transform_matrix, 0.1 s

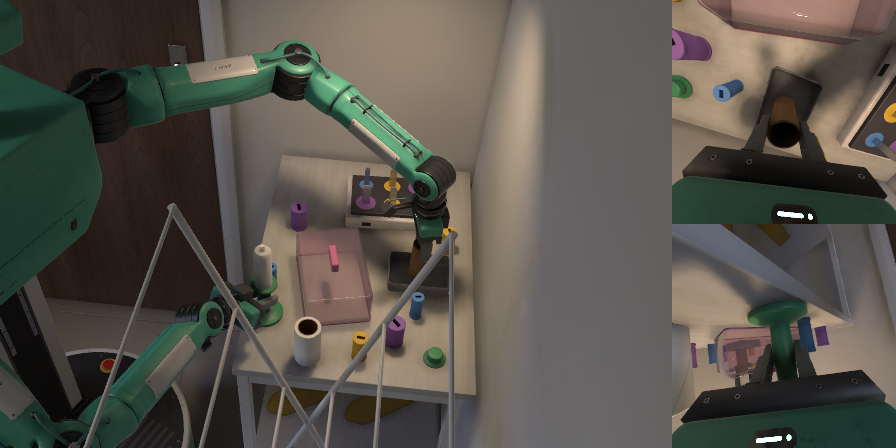R 417 287 54, 12 87 -48, -99 14 0, 29. L 656 546 103, 1 0 -100, -58 82 0, 42. Base. Camera 1033 -545 1334, -33 61 -72, 86 51 3
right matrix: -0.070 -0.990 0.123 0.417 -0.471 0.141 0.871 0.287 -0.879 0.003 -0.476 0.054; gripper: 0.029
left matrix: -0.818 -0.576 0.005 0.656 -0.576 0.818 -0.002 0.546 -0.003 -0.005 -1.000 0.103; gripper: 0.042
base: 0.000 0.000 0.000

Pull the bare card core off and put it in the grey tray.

right gripper: 0.001
left matrix: -0.817 -0.576 0.009 0.656 -0.577 0.817 0.000 0.546 -0.008 -0.005 -1.000 0.088; gripper: 0.039
